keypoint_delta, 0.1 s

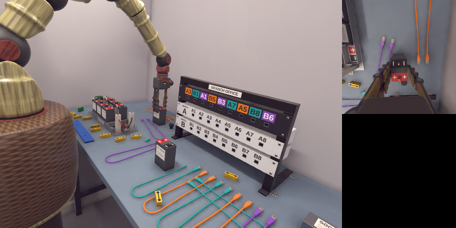R -35 346 1081, 0 100 0, 77 0 64, 46. Base. Camera 440, 3 33 94, 100 -9 0

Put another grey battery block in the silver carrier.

R499473500509501508490501491 B500500500
